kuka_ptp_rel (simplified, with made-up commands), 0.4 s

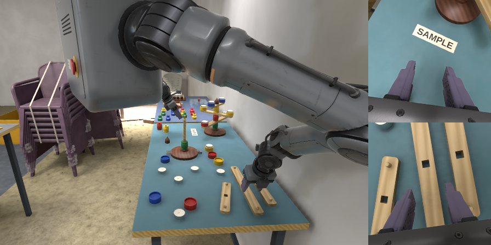R joints 55 55 -94 105 -35 -17 -116, 427 -177 851, 23 40 -89, 86 -50 0, 50. L joints 71 70 -101 75 -28 7 -98, 567 534 923, 51 -14 -85, -27 -96 0, 46. Torso joints 517. Base. Camera -167 -584 1336, 54 78 -33, 82 -57 1

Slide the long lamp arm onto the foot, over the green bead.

R: PTP_REL {A1 -1.87, A2 -4.30, A3 -0.64, A4 -5.48, A5 2.31, A6 0.22, A7 -1.67}
R: GRIP(17.7)
L: PTP_REL {A1 -0.06, A2 -0.05, A3 0.00, A4 0.07, A5 0.08, A6 -0.07, A7 0.09}
